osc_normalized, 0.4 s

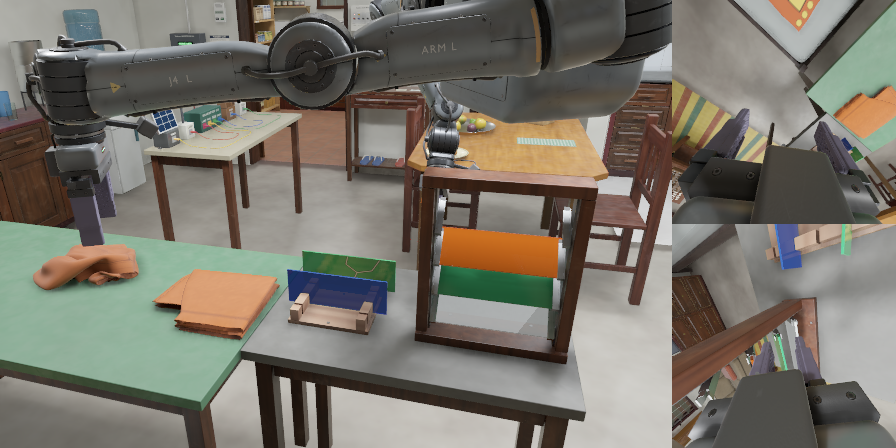R -10 -330 1013, 26 47 -84, -41 -73 -54, 32. L 667 16 1233, 0 0 -100, 0 -100 0, 94. Base. Camera 476 779 1527, -19 -90 -40, -98 22 -2

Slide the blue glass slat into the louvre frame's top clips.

[0.537, -0.177, -0.181, -0.285, 0.159, -0.002, 0.31, 0.000, 0.000, 0.000, 0.000, 0.000, 0.000, -1.00, 0.000, 0.000, 0.000]
